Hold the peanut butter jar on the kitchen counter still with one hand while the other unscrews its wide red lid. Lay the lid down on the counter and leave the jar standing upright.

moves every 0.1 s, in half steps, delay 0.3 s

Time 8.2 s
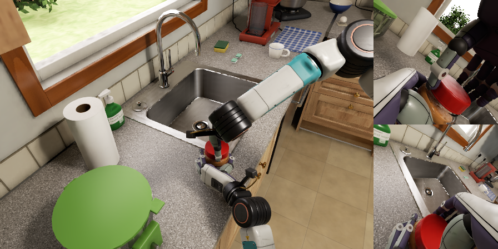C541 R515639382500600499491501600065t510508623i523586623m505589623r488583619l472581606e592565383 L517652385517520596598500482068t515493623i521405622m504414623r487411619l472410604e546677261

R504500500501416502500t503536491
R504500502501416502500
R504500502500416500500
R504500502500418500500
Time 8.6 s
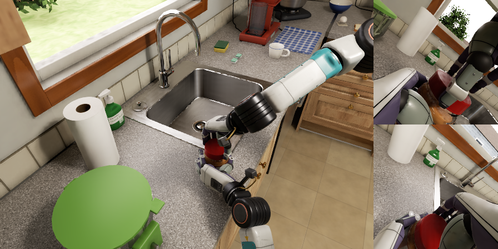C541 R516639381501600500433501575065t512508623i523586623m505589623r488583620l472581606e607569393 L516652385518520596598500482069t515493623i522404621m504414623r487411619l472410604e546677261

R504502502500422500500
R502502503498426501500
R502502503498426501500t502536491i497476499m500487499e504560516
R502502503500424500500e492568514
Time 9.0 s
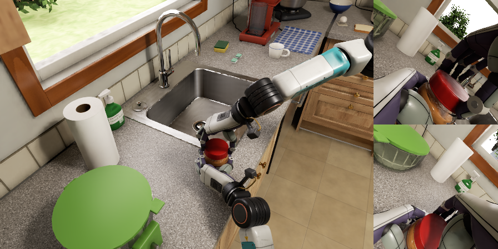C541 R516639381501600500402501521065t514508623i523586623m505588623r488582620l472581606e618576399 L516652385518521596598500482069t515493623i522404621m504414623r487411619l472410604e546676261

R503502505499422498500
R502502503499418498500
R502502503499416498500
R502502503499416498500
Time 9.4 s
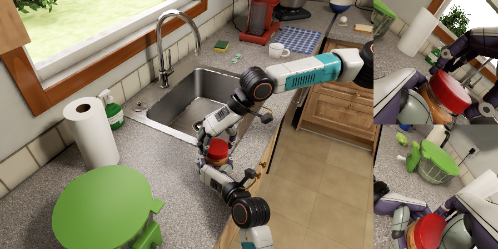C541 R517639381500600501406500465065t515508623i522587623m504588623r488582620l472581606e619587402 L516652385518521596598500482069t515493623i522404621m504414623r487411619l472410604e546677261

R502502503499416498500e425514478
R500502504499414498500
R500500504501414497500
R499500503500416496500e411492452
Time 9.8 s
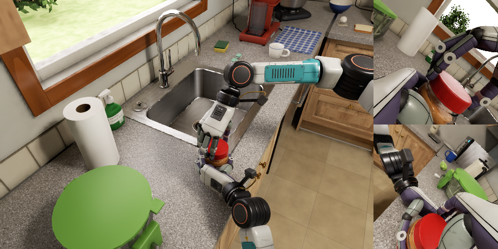C541 R517639381499600501445500417065t516508623i521587623m504588623r488582620l472581606e609594401 L516652385518521596598500482069t515493623i522404621m504414623r487411619l472410604e546676261

R501498502501416497500 Lt501463491i499514502m500506499r501503501
R499494503501416497500
R501494502501424497500e431490447 Li499513502r501505501
R500494500501436497500e448464449 Lt501463491i499511502r500504500l500497499
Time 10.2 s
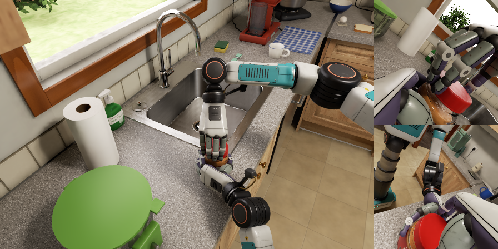C541 R517639382499600500505500400065t516508623i521587623m504588623r488582620l472581606e591595393 L516652385518521596598500482069t515493623i522404621m504414623r487411619l472410604e546677261

R502492499502450499500e460450454 Le500500500
R500492500500462500500e472456463 Le499500498
R501498502500476500500e482474476
R501498502500488500500
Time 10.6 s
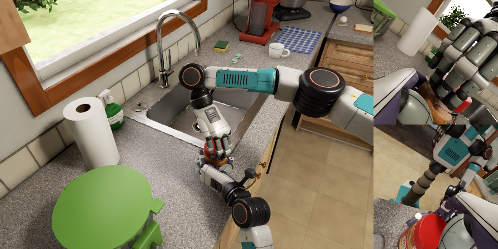C541 R517638382500600500558500419065t516508623i521587623m504588623r488582620l472581606e576591382 L516652385518521596598500482068t515492623i521404621m504414623r488411620l472409603e546677261

hold
hold
hold
hold
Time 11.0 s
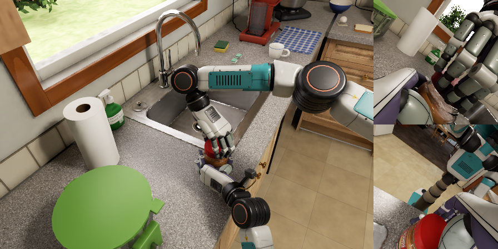C541 R517637382500600500573500432065t515508623i521587623m504588623r488582620l472581606e572585376 L516652385518521596598500482069t515493623i521402621m504414623r488411620l472407603e546677261

hold
R499502503
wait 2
Lt500464492r500504500l500501500
hold
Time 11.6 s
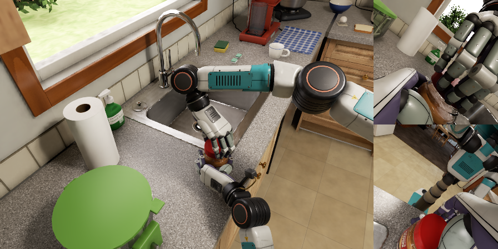C541 R517638382500600500573500432065t515508623i521587623m504588623r488582620l472581606e572585376 L517652385518521596598500482069t515493623i521402621m504414623r488411620l472407603e546677261

R500496500500502500500 Lt499477497i500508502m500504500r500503500
R500488500500506500500 L501500502t500496500i500501500m500501500r500501500
R501480502500516500500t499536491r500496500 Lt500501500i500499500m500499500r500499500
R503480501500530500500 L502498503
R500482500500544500500 Lt500499500i500499500m500498500r500498500
R500486500500556500500 Lt500499500m500498500r500498500l500499500
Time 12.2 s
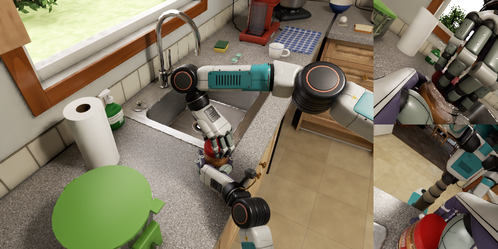C541 R517637382500600500572500431065t515508623i521587623m504588623r488582620l472581606e572585376 L516652385518521596598500482071t515494623i521402621m504414623r488411619l472408603e546677261

R500488500500562500500 L503498501t500502500i500497499m500495500r500495500l500497499
R498488501498562501500 Lt500509499i500496498m500490500r500493500l500494497
R497488502498562501500t502536491e557498539 Lt500512499i500496498m500488500r500491500l500492496
R497488502500562500500e558508541 Lt500512500i500497499m500487500r500490500
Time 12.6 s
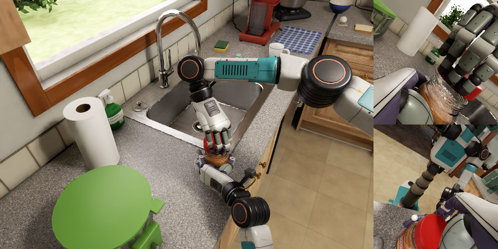C541 R517633382500600500547500412065t513508623i521587623m504588623r487582620l472581606e578583381 L516652385518521596598500482075t515496622i521400620m504412623r488409619l472408603e546676261

R496490505500562500500e558512538 Lt500507500i500499500
R491490505501564502500e554506534 Li500501500
R481488511499560503500e540496521 L500498496r500498500
R458488524498552501500e500498500 L498496485
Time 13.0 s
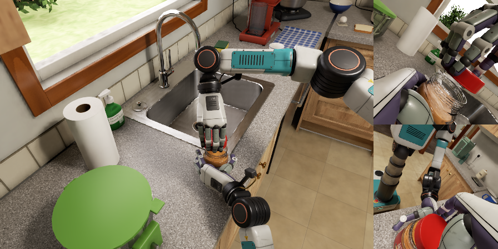C541 R516630383500600500501500400065t514508623i521587623m504588623r487582620l472581606e589583390 L517652385518521596598500482093t515507622i521395619m504399623r488399620l472399599e546676261

R436496536500542500500e461504480 L494494473
R421504543500536500500 L491492464
R422516542501534502500t503536491 L491488455497500499500
R436542536501532502500 L492484449489500501500e466492460
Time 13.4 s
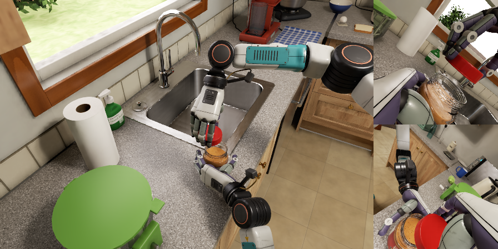C541 R511628386500600500458500409065t514508623i521587623m504588623r487582620l472581606e596583394 L517652384518521596598500482093t515510622i521396619m504395623r488394620l472399598e545677260

R451566528500532500500 L491482448484500504500e455484461
R472584516502532499500 L491480448478500506500
R491590508503528501500 L494480448471500505500
R501582502501520502500 L499476450469502506500
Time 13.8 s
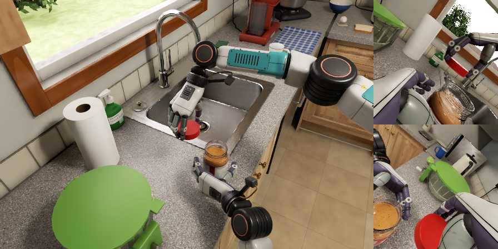C541 R495632395500600500435500424065t514508623i521587623m504588623r487582620l472581606e582588386 L515650374518524595598500482093t515510622i521396619m504395623r488394620l472399598e541677252

R502572499501510502500 L501476453472502507500
R501556497 L503478457475500505500
R502542499 L505478465479500503500
R503532501500500500500 L506480474483500503500
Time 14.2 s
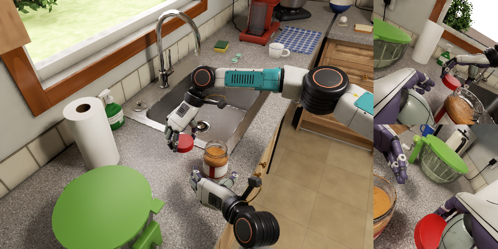C541 R491651397500600500421500439065t515508623i521587623m504588623r487582620l472581606e584596389 L513646363516543589598500482093t515510622i521396619m504395623r488394620l472399598e531671247

R500524500 L505486481486500503500
R500514500 L504490486490500503500e483482503
R502506499 L504492491494502501500
R502504499
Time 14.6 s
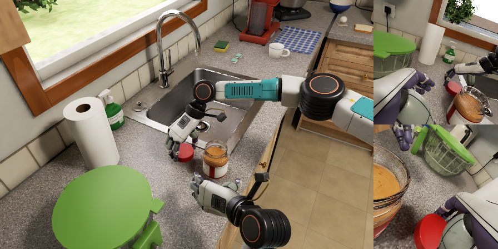C541 R491661397500600500420500440065t515508623i521587623m504588623r487582620l472581606e584602389 L514642355515557581598500482093t515510622i521396619m504395623r488394620l472399598e525666246

hold
hold
hold
Rt502531493i499479499m501489499
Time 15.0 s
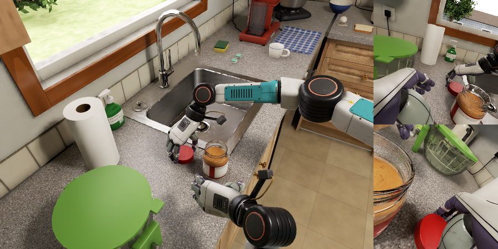C541 R491663397500600500420500440065t515508623i521587623m504588623r487582620l472581606e584603389 L515641352515562577598500481093t515510622i521396619m504395623r488394620l472399598e522663247

R502500499t501513499i499491501m500495500r500498500
Rt500499500i500501500m500501500r500501500
Rl500501500
Rm500501500r500501500
Rt500501500i499500500m500501500r500502500l500502500
Rt500499500i500502500m500502500r500503500l500503499
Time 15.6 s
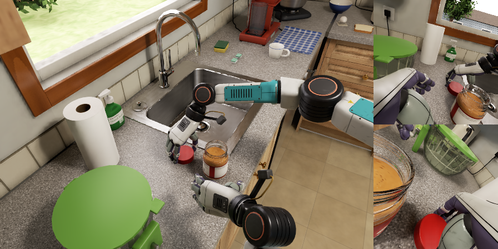C541 R491663397500600500420500440069t515506623i521589623m504589623r487583620l472581606e584603389 L515641352515562577598500481093t515510622i521396619m504395623r488394620l472399598e522663247

Rt500495499i500505499m500506500r500507500l500506498
R500494500t501491499i500508498m500509500r500511500l501507498
R500484500t501491499i500509498m500511500r500513500l500511496
R501470502t500492500i500508498m500510500r501510500l500508497
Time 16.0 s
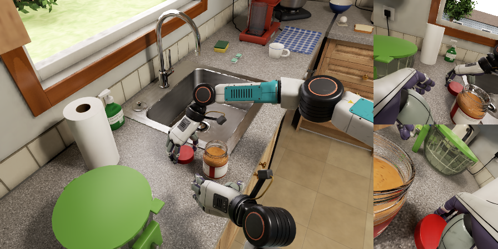C541 R491663397500600500420500440072t514504623i521591623m504591623r487585620l472584606e584603389 L515641352515562577598500481093t515510622i521396619m504395623r488394620l472399598e522663247

R502458503501500502500t500493500i500506498r501508500l499510495
R505448504506500510500l500507496e532464516
R510440506512500521500r500503500e556454530
R516432512516500532500r500503499
